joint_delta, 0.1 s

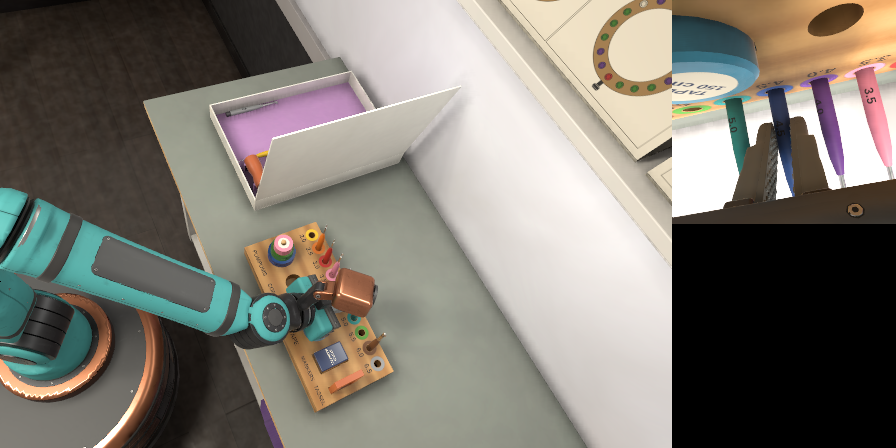R joints 47 -4 128 90 29 -108, 575 -402 854, 84 -21 -50, 24 97 0, 12. Camera 230 -516 1743, 43 25 -87, 74 -64 18

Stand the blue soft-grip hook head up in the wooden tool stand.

R500504504513501485498
